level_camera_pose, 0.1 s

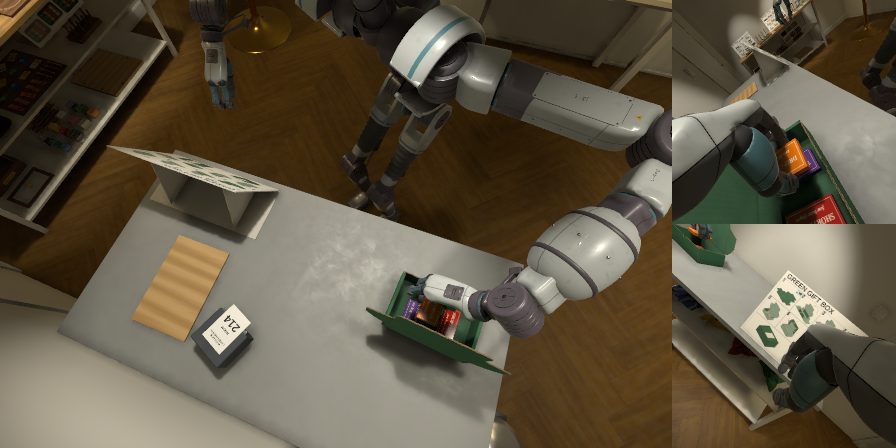R -391 866 809, -1 100 -9, -11 -9 -99, 28, tips 22 34 153, 30 82 155, 6 82 155. L 215 920 155, -5 100 -4, 90 3 -43, 50, tips 21 -17 153, 30 -87 155, 6 -88 154. Base. Camera 1893, -4 93 38, 100 5 0
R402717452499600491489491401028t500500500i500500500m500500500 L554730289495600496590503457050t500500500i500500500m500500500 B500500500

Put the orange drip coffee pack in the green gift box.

L552734287495600496590503457035t502480498i499514497m501507498
